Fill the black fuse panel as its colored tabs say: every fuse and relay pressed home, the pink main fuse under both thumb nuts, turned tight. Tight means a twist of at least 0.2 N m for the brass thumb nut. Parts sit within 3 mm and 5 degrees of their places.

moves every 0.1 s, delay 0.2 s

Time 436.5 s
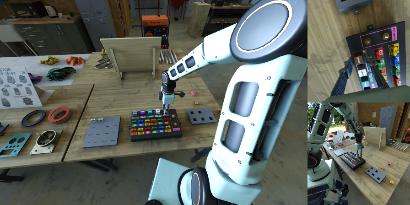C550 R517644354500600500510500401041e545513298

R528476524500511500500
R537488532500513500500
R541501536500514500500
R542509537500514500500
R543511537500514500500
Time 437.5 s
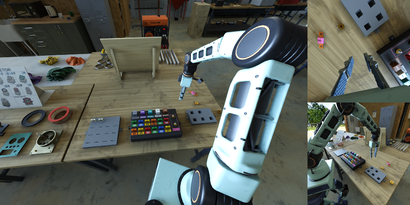C550 R551637384500600499469499405041e557524308

R541511536501513499500
R540511536501513500500
R538513534501513500500
R532517529501511499500
R522519520502508499500
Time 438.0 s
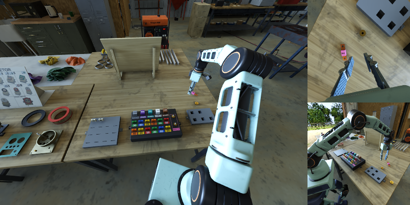C550 R574643404499600499446499416041e564544322

R512517511502504499500
R504511504
R500506502
R499502501500501500500
R500501500
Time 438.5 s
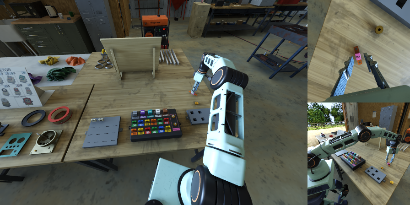C550 R584652413500600500436500423041e567561329

hold
hold
hold
hold
R501505501
R502509501500502500500
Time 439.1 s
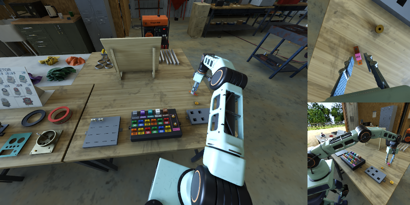C550 R584652413500600500435500424041e567562330

R501511500
R500508500501502500500
R500505500
hold
hold
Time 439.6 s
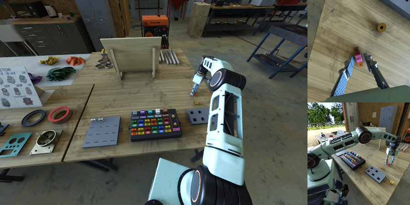C550 R585657413500600500433500426041e567564330

R500500500
hold
hold
R500500500500500500460
hold
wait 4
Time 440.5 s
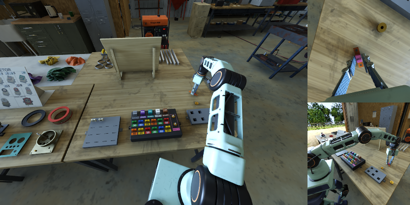C550 R585657413500600500433500426020e567564330

hold
hold
R500495500
R499487499
R494480492500503500500
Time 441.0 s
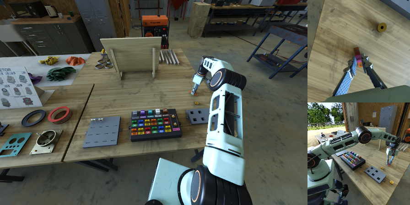C550 R585657413500600500433500426019e567564330

R485477479499507500500
R477478468499510500500
R473484461500511500500
R471489458499511500500
R471491458498511500500
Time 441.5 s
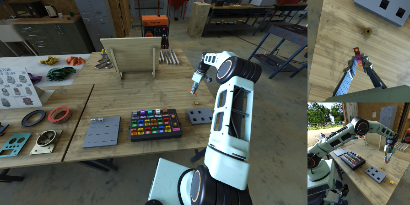C550 R579647405500600501426501433019e565547323

R470491458498511500500
R470491458499511501500
R471491458499511501500
R471491458499512500500
R471490459499511500500
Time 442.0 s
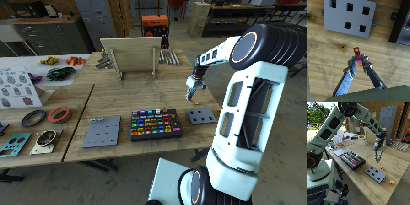C550 R563641382501600501414501450019e556524308

R470490459499511500500
R470490458499511501500
R471490459499511501500
R472491460499511500500
R472492460498511500500
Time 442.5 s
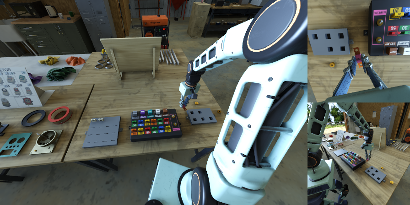C550 R547636359501600501405501470019e546509291

R474497464499510500500
R480507472499508501500
R487513482499505501500
R495514493
R498510498
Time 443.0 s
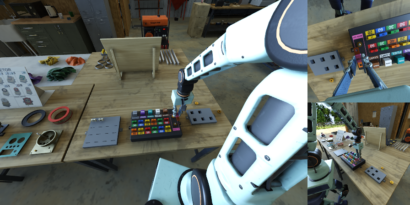C550 R534633340502600500401502488019e539503277

R500505500
hold
hold
R500500501
hold
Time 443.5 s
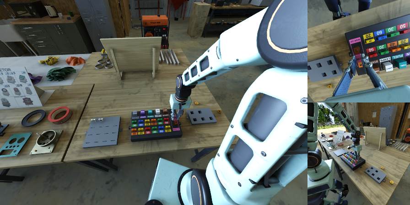C550 R532639337501600499400501490019e539503279

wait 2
R500501500
hold
R499502500
R499502500501500500500
R499503500
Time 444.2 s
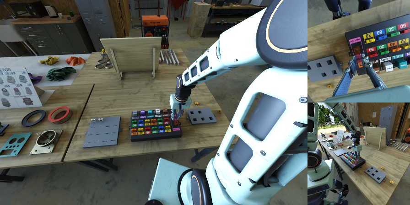C550 R532639337501600499400501490019e539504280

R500504499
R500505499
R500505500
R500505500
R500506500
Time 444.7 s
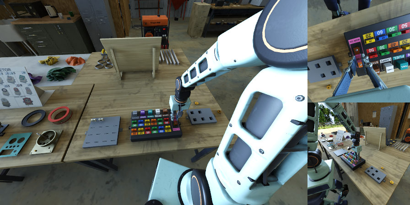C550 R531641337501600500400501490019e539504281

R500505500
R500503500500500501500
hold
hold
R500501500
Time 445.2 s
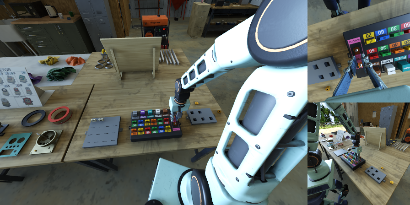C550 R531643337500600500400501490019e539505283

R500501500500500500514
hold
R500501500
hold
R500499500
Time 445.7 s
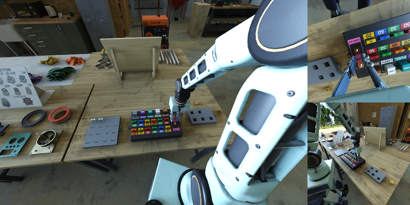C550 R531644337500600500400500491030e539505283

R500491500500499500500
R502482502500498500513
R509481508500492500500
R518486516500485500500
R523495520500482500500
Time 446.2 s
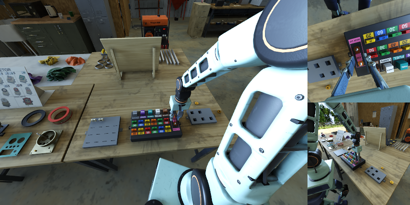C550 R532640337500600500401500489034e539504280

R525501521500481499500
R525505521500481499500
R525505522500481500500
R525505522500481500500
R525505522500481499500
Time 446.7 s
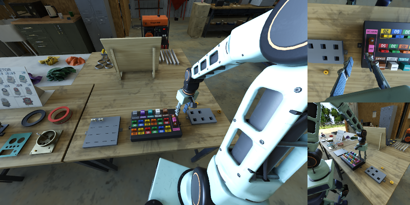C550 R543637347500600500409500458046e545506285

R525506522501481499500
R525506522501481500500
R525505521500481500500
R525505521500481500500
R525505521501481499500
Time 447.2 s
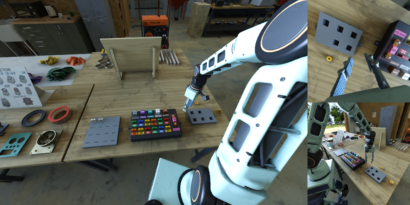C550 R557640360500600500431500428046e554512294

R524505521501481499500
R524505521501481500500
R525506521500481500500
R525506521500481500500
R524507521501481500500
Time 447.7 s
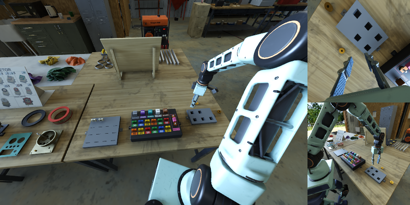C550 R571643371500600500461500408046e564520301

R520511518501483499500
R516514514501486499500
R509515509500491500500
R504513503
R501508501
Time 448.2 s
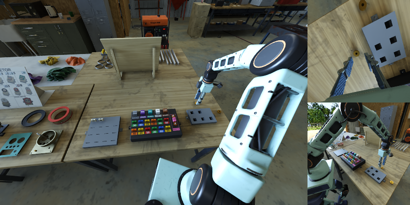C550 R582648381500600500494500400046e573531308

R500504500
hold
hold
hold
R501505500500501500500
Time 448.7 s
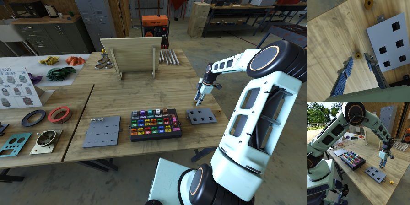C550 R583652382500600500496500400046e574534310

R502509500500503500500
R501510500500503500500
R500507500501502500500
R500504500
R501502500500501500500
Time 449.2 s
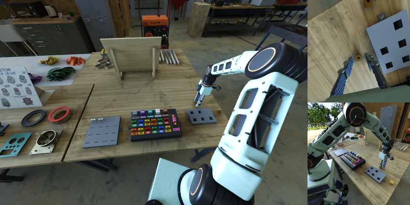C550 R584656382500600500493500400046e575535311

hold
hold
hold
R500500500500500500460
R500500500500500500460
R500500500500500500460
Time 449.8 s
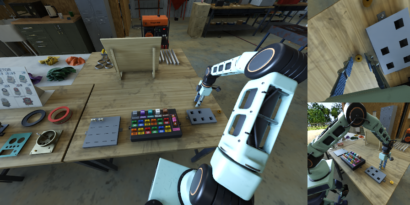C550 R584656382500600500492500400046e575536311

R500500500500500500464
hold
hold
hold
hold
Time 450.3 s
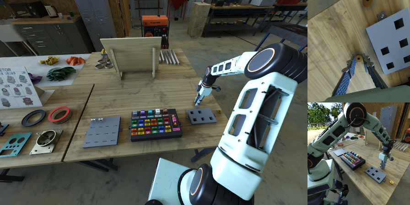C550 R584656382500600500492500400026e575536311

R499495500500499500500
R499487499500497499500
R492479492500488499500
R481474480500472500500
R471476470500461500500
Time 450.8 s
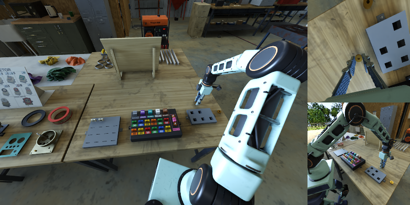C550 R584654382500600500494500400025e574534310

R466482466499457500500
R463486464499454500500
R463487463499455500500
R463487463499455500500
R463487463499454500500
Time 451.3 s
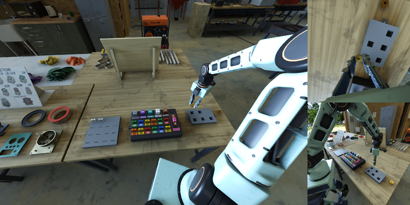C550 R567642365501600501566500425025e572520296

R463487463499454501500
R464487463498455501500
R464487463498455500500e499490475
R462488463499455500500e513497476
R467493467499460501500e524505484
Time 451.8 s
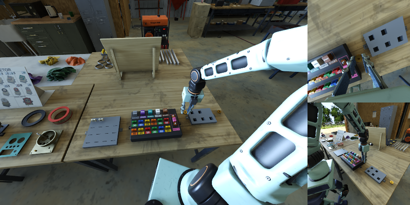C550 R546635344501600500600499502025e567509281

R474501473499468501500e529511497
R481508482499478501500e527514506
R490511492499490501500e519513511
R497509498e513510510
R500505500500500501500e510507506
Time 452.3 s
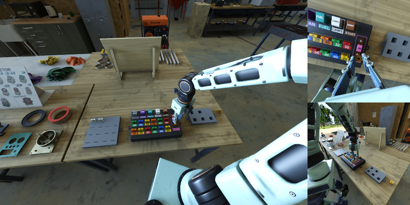C550 R532635330501600500581499558025e576511275

R500502501e508506503
Re507506502
Re507506502
Re508506502
R500500500
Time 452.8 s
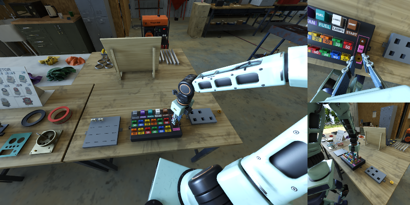C550 R532637330500600500581500559025e581515278

hold
hold
Re503503502
R500501500e507506503
R500502500e508507504
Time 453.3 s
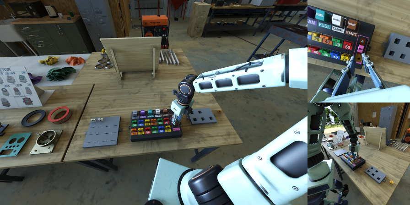C550 R532637330500600500581500559025e584517279

R500503500e507507504
R500503500e505506504
R500504500e502503503
R500505500e500502503
R500505500e500502504
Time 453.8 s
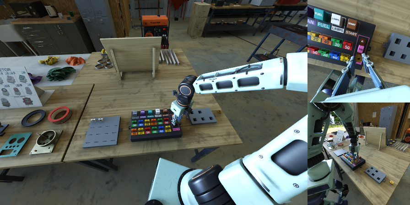C550 R532638330500600500581500559025e587520281

R500504500e500501503
Re500500501
hold
hold
R500500500501525499505
R500501500501549500500
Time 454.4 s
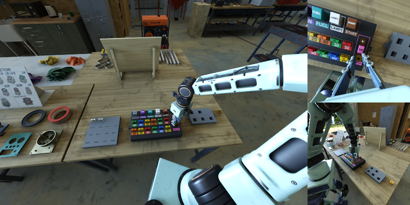C550 R532640330500600500581500559025e588521282

R501501500500558500500
R501501501500559500500
R501501500500559500500
R501501500500558500500
R501501500500558500500
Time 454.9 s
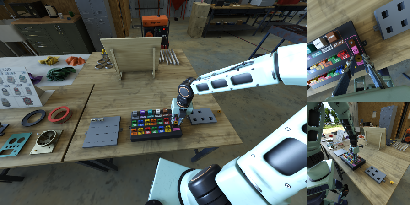C550 R532640330500600500600500493026e575512280

R501501500500558500500
R501501500499558500500
R501501500499558500500
R501501500500559500500
R501501499500558500500
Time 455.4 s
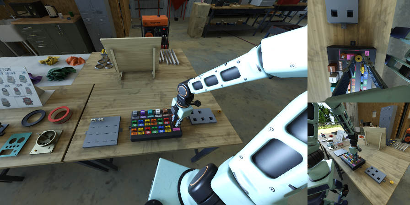C550 R532640330500600500529500404026e560506277

R501501499500558500500
R501501499500559500500
R501501499500559500500
R501501499499558500500
R501501499499559500500
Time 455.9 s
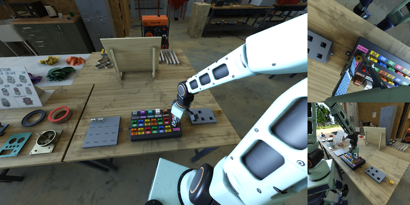C550 R532640330500600501426501432026e550503276

R501501499500559501500
R500501499500559501500e495500500
R500501499500558500500
R500501499500558501500
R500501500500558501500
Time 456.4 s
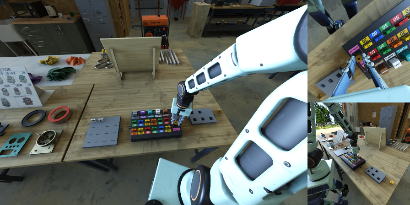C550 R532640330500600501403500525026e545502275

R500501500500558501500
R500501500500558501500
R500501500500559500500
R500501500500558500500
R501501500500559501500
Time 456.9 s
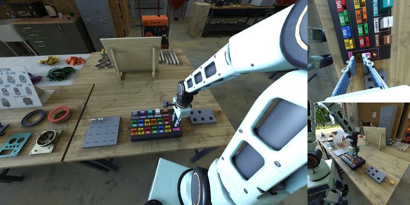C550 R532640330500600500479500598026e541502275

R501501500500560501500
R501501500500558500500
R501501500500554500500
R501501500500534500500
R501501500500512500500
